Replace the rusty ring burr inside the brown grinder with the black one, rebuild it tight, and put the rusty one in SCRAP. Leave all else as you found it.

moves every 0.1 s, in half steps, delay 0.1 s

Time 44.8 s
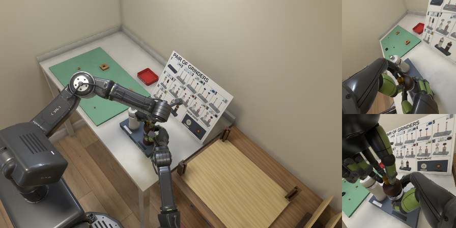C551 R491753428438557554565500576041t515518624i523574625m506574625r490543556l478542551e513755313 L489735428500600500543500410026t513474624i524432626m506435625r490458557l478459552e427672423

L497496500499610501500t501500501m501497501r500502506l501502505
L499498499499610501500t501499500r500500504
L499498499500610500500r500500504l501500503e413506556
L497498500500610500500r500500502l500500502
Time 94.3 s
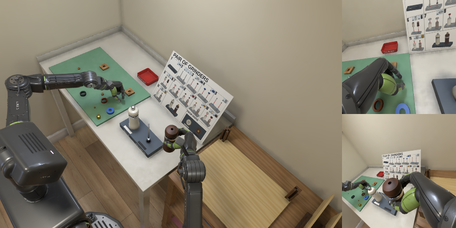C551 R514710393438557554565499576041t516517624i524573625m506573625r490543556l478542551e527736292 L449762488533593482452500413003t515467625i516442626m506456574r490460566l479461560e351708447

Lt500498500i500503500
L484496501t500514500i499484500
L463496508t500524500i499474500
L439494514
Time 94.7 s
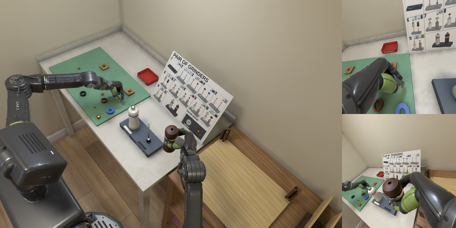C551 R514710393438557554565499576041t516517624i524573625m506573625r490543556l478542551e527736292 L447762489532593482452500412009t515471625i515437626m506456574r490460566l479461560e348708446

L419492520
L408492525
L403494526
L405494525
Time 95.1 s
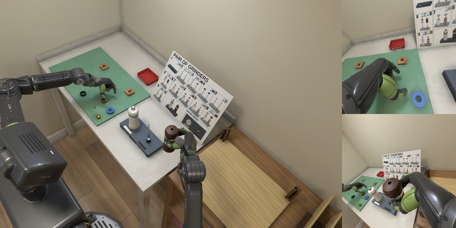C551 R514710393439557554565499576041t516517624i524573625m506573625r490543556l478542551e527736292 L430761494533593483452501412033t515486625i515420626m506456574r490460566l479461560e336710439

L405494525
L402494525
L402494525499500499500
L409504524
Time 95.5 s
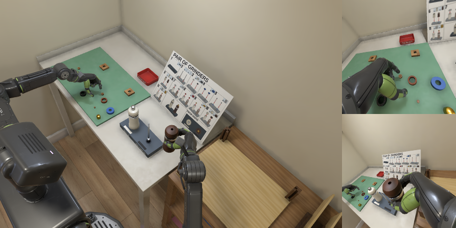C551 R514710393439557554565499576041t516517624i524573625m506573625r490543556l478542551e527736292 L409761500533593483452501413034t515487625i515420626m506456574r490460566l479461560e327711432

L420520521
L439526514
L462520509
L479510504
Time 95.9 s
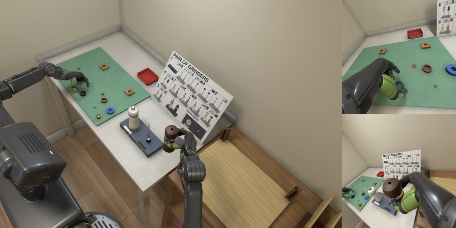C551 R514710393439557554565499576041t516517624i524573625m506573625r490543556l478542551e527736292 L394765504533592482451500413034t515487625i515420626m506456574r490460566l479461560e324712430

L490504501
L496500499
hold
L500498497
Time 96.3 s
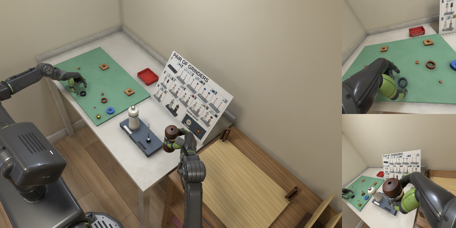C551 R514710393439557554565499576041t516517624i524573625m506573625r490543556l478542551e527736292 L392766505533593482451500413034t515487625i515420626m506456574r490460566l479461560e324712429

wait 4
L501496496
hold
L501496496
L500496497
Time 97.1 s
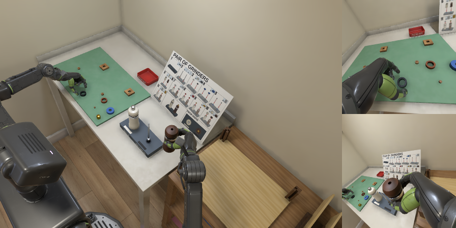C551 R514710393439557554565499576041t516517624i524573625m506573625r490543556l478542551e527736292 L392766505533593482451500413034t515487625i515420626m506456574r490460566l479461560e324712429

hold
L499500499
L501514499
L503526500
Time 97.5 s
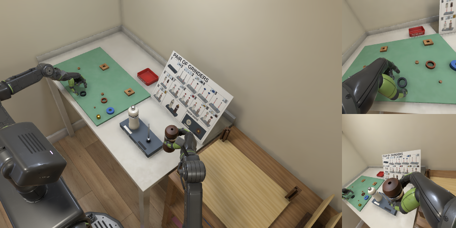C551 R514710393439557554565499576041t516517624i524573625m506573625r490543556l478542551e527736292 L392768505533593482451500413034t515487625i515420626m506456574r490460566l479461560e324712430

L503528500
L503522500
L501510499501498501500
hold
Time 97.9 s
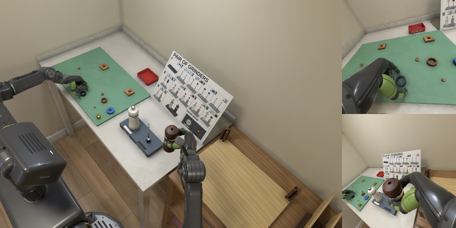C551 R514710393439557554565499576041t516517624i524573625m506573625r490543556l478542551e527736292 L393773505533593482452500412034t515487625i515420626m506456574r490460566l479461560e325712431

hold
hold
L500498497
L501502499
L501504499
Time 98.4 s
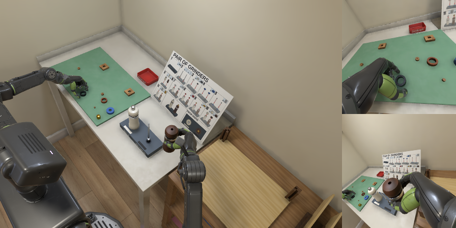C551 R514710393439557554565499576041t516517624i524573625m506573625r490543556l478542551e527736292 L393773505533593482452500412034t515487625i515420626m506456574r490460566l479461560e325712431

L500496497
hold
hold
hold
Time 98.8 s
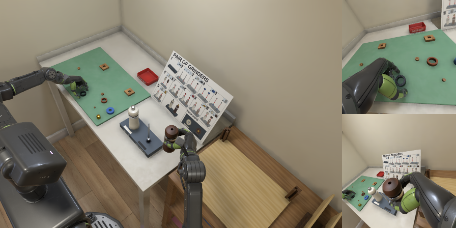C551 R514710393439557554565499576041t516517624i524573625m506573625r490543556l478542551e527736292 L393773505533593482452500412034t515487625i515420626m506456574r490460566l479461560e325712431

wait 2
Rt503532491i497485496m500483493 Lt500495500i500504500
Lt500494500i500505500
Lt500494500i500505500
Lt500495500i500506500
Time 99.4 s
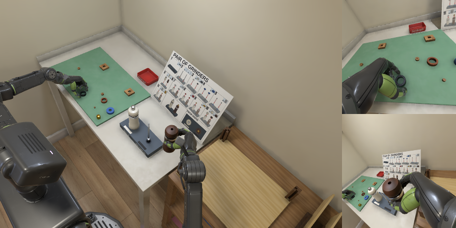C551 R514710393439557554565499576041t516517624i523573625m507573624r490543556l478542551e527736292 L393773505533593482452500412026t515482625i515425626m506456574r490460566l479461560e325712431

Lt500495500i500507500
Lt500495500i500507500
Lt500495499i500507499
Lt500499499i500503499
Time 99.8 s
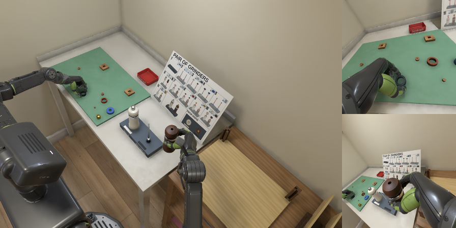C551 R514710393439557554565499576041t516517624i523573625m507573624r490543556l478542551e527736292 L393773505533593482452500412019t515477625i515431626m506457574r490460566l479461560e325712431

Lt500494498i501507498m500500499r500500499l500500499
Lt500489498i501510498m500500497r500500497l500500497
Lt500487497i501512497l501500497
Lt501487498m500500497r500500497l501499497
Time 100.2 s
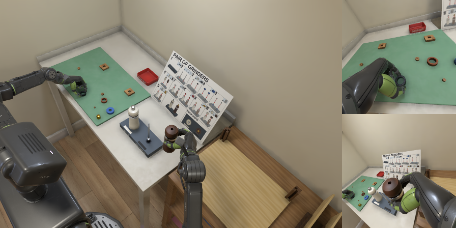C551 R514710393439557554565499576041t516517624i523573625m507573624r490543556l478542551e527736292 L393773505533593482452500412017t515477624i515432625m507456572r490460563l479461558e325712431

Lt501488498m500500497r500500497l501499497
Lm500500497
Lm500500497r500500497l500500498
hold
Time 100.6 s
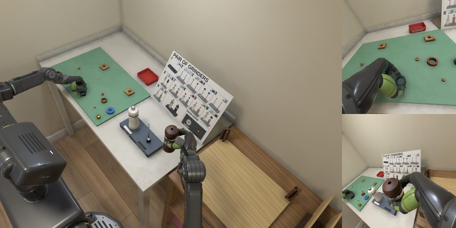C551 R514710393439557554565499576041t516517624i523573625m507573624r490543556l478542551e527736292 L393773505533593482452500412017t515476624i515432625m507456568r490460560l479460554e325712431

L500478497m500500497r500499497l500500498
L500454497
L512428489m500500497l500499498
L527416476499498499500
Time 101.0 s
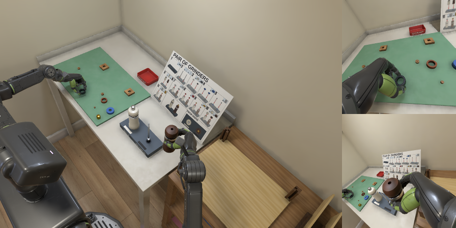C551 R514710393439557554565499576041t516517624i523573625m507573624r490543556l478542551e527736292 L394765505533593482452500412017t515476624i515432625m507456565r490459557l479460552e324712430

L547422460499494499500m500499498r500499499l500499499
L565438446500492500500
L575446436500492500500
L576450435500492500500r499499499l500499499
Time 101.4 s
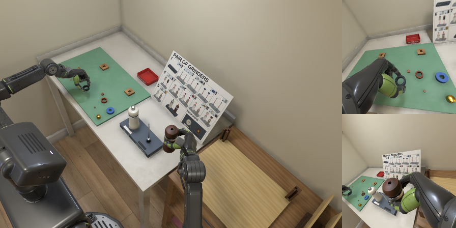C551 R514710393439557554565499576041t516517624i523573625m507573624r490543556l478542551e527736292 L406751495534593484457500410018t515476624i515432625m507455563r490458557l478459551e323711429

L576450435500492500500
Rt501532491i499486497m499484494 L578450436499492499500
L578450436499490499500
L576450435499490499500
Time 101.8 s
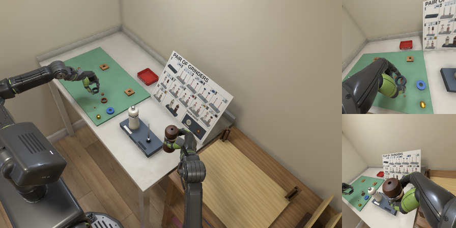C551 R514710393438557554565499576041t515517624i523573625m506573624r490543556l478542551e527736292 L422741482535593487463501407018t515476624i515432625m507455563r490458556l478458551e328710433

L576450435500492500500
L576450435499492501500
L578450434499492501500e569478542
L578454434500492500500e574470540
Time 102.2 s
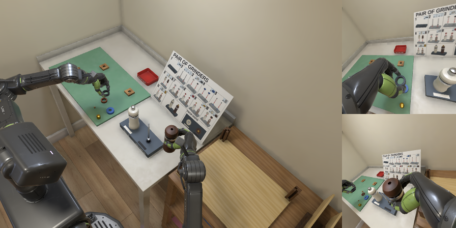C551 R514710393438557554565499576041t515517624i523573625m506573624r490543556l478542551e526736292 L438731468535593488469500405018t515476624i515432625m507455563r490458556l478458551e340707442

L579460432500494500500
L579468432500494500500
L582474432
L583482431500498500500
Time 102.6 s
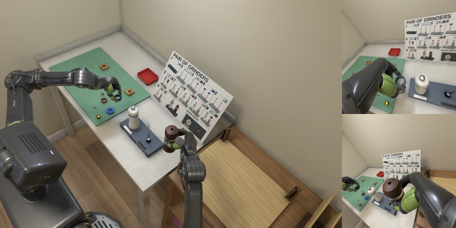C551 R514710393439557554565499576041t515517624i523573625m506573624r490543556l478542551e527736292 L456725454536593490473500404018t515476624i515432625m507455563r490458556l478458551e359701449

L582490429e602468513
L582492429
L582494429
L582496429
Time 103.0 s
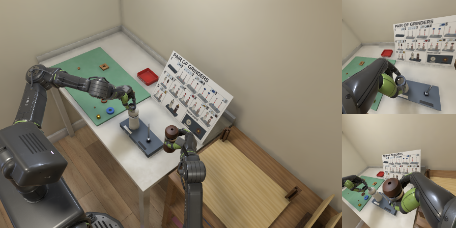C551 R514710393439557554565499576041t515517624i523573625m506573624r490543556l478542551e527736292 L474723440536593490474500403018t515476624i515432625m507455563r490458556l478458551e381695451

L576502435501500499500e599482485
L570510441e589484480
L545520460
L516530482
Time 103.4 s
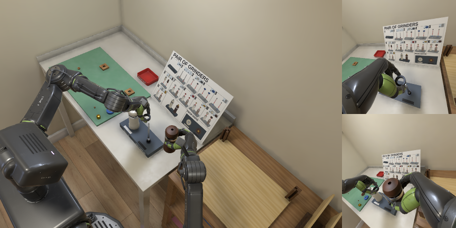C551 R514710393438557554565499576041t515517624i523573625m506573624r490543556l478542551e527736292 L488726428536593490474500403018t515476624i515432625m507455563r490458556l478458551e399692447

L499526499
L496512501
L497502500
hold
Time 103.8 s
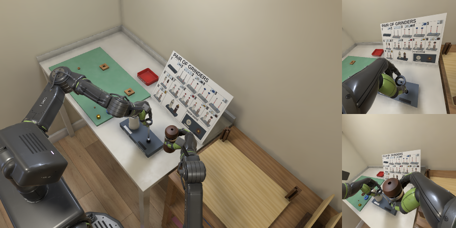C551 R514710393438557554565499576041t515517624i523573625m506573624r490543556l478542551e527736292 L489730428537593490474500403018t515476624i515432625m507455563r490458556l478458551e400694448

hold
hold
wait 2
L496496501
L496498501
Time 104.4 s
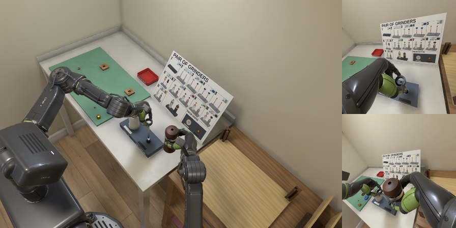C551 R514710393438557554565499576041t515517624i523573625m506573624r490543556l478542551e527736292 L489730428536593490474500403018t515476624i515432625m507455563r490458556l478458551e400694448

hold
L497498500
hold
hold
L499510499
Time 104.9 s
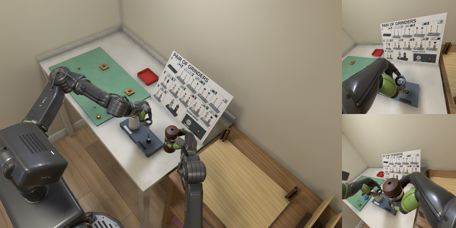C551 R514710393438557554565499576041t515517624i523573625m506573624r490543556l478542551e527736292 L488730428536593490474500403018t515476624i515432625m507455563r490458556l478458551e399695448

L499526499
L499550499
L499566499
L499578499e500536506
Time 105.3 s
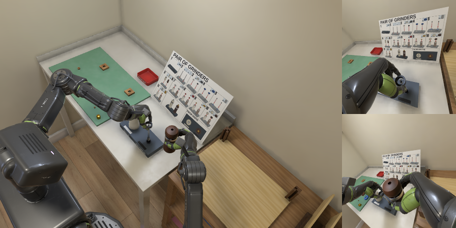C551 R514710393438557554565499576041t515517624i523573625m506573624r490543556l478542551e527736292 L489740428536593490474500403018t515476624i515432625m507455563r490458556l478458551e400700449

L497584500e503538503
L496584499e504540501
L496580499500500500500
Rt503532491 L499566499
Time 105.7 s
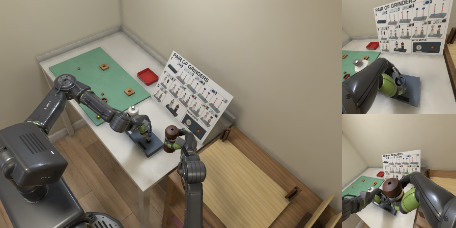C551 R514710393438557554565499576041t515517624i523573625m506573624r490543556l478542551e527736292 L488758428536593490474500403018t515476624i515432625m507455563r490458556l478458551e400708449

L499546499
L497522500
L497506500
hold
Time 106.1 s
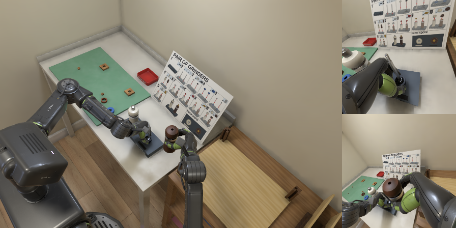C551 R514710393438557554565499576041t515517624i523573625m506573624r490543556l478542551e527736292 L489765428536593490474500403018t515476624i515432625m507455563r490458556l478458551e400712449

hold
L499500499
L499504499
L499508499
L499508499
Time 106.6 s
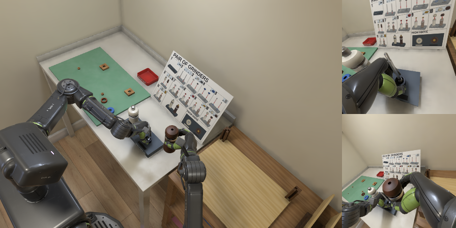C551 R514710393438557554565499576041t515517624i523573625m506573624r490543556l478542551e527736292 L489766428536593490474500403018t515476624i515432625m507455563r490458556l478458551e401713449

L497508500
L497508500
L497508500
L499508499
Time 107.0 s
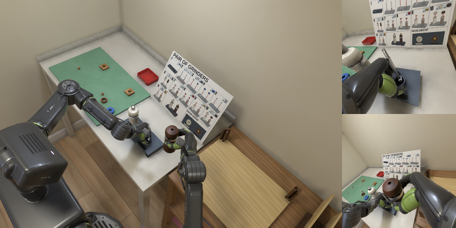C551 R514710393438557554565499576041t515517624i523573625m506573624r490543556l478542551e527736292 L489768428536593490474500403018t515476624i515432625m507455563r490458556l478458551e401714449

L499508499
L497494497
Lt499489497i502512497r500499500
L499496499
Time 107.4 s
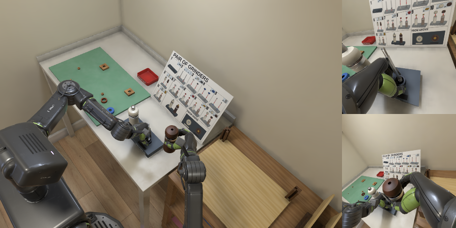C551 R514710393438557554565499576041t515517624i523573625m506573624r490543556l478542551e527736292 L489768428536593490474500403017t515476624i515432625m507455563r490457556l478458551e401714449

hold
hold
hold
Lt501494499i501507499
Lt500499500i500501500
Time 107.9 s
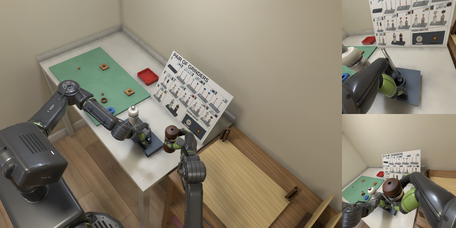C551 R514710393438557554565499576041t515517624i523573625m506573624r490543556l478542551e527736292 L489768428536593490474500403018t514476624i515432625m507455563r490457556l478458551e401714449

Lt500502500i500498500
Lt500504500i500496500
L499498499t500509500i500490500m500501502r500501502l500501501
Lt500511500i500487499m500501506r500503503l500501503
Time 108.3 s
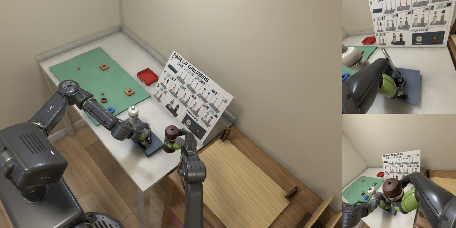C551 R514710393438557554565499576041t515517624i523573625m506573624r490543556l478542551e527736292 L489768428536593490474500403023t514479624i515428626m507455563r490457556l478458551e401714449

Lt501508500i500491499m500502507r500502507l501502506
Li500497500m500500506l501501503
Lm499500505r500500503l500500502
Lr500500502l500500502
